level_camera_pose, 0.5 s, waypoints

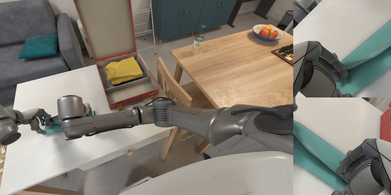R -298 630 315, 1 98 -21, -26 20 94, 32, tips 15 27 134, 25 75 135, 7 74 135, -11 75 131. L -475 630 288, 8 98 -20, 9 -21 -97, 32, tips 15 -26 134, 25 -75 136, 6 -75 135, -11 -75 131. Base. Head -24 53. Camera 683, 0 80 60, 100 0 0
R426657329501598479474520594032t500500500i500500500m500500500r500500500 L381658322508598480509479403032t500500500i500500500m500500500r500500500 B500500500 E500500

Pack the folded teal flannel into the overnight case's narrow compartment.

R426653326503599483458517589032 L381653320503598483493483402032
